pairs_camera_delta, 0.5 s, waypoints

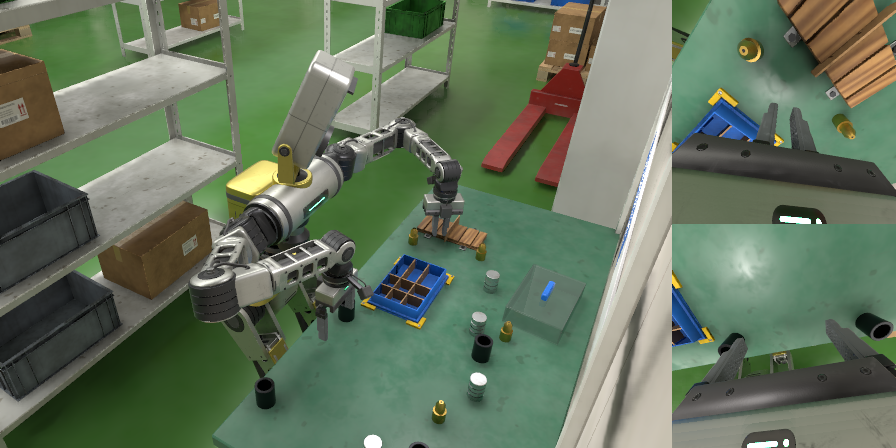R 2 221 1295, -1 82 57, -51 49 -71, 110. L 314 22 1686, -1 82 57, 100 -3 6, 19. Base. Camera 1059, 1 -82 -57

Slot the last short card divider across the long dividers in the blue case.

R: position x=+0 y=+0 z=+0 | L: position x=+62 y=-48 z=+91 rotation rx=-0.4 ry=+28.5 rz=+19.3 | base forward=+0 left=+0 turn_left=+0.0
